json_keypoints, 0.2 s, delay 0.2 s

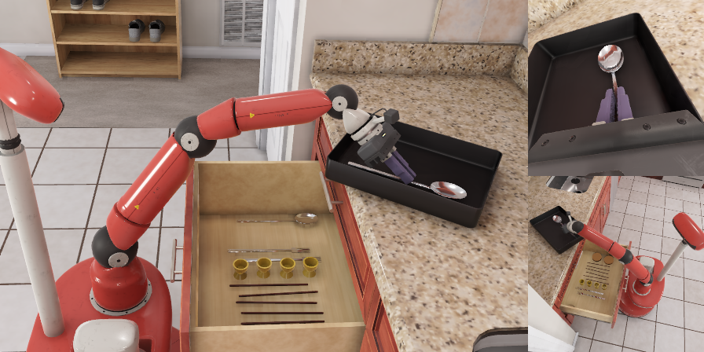R -57 -683 938, -45 -68 -59, -83 55 0, 7. Camera -1054 -239 1666, 80 -10 -59, -8 -100 5
{"arm": {"points": [-3.5, -601.8, 1008.1, -45.9, -690.4, 937.8, -68.5, -675.5, 937.8]}}

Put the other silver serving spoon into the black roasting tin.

{"arm": {"points": [-3.8, -602.4, 1004.8, -39.2, -695.5, 934.3, -75.9, -671.1, 934.3]}}
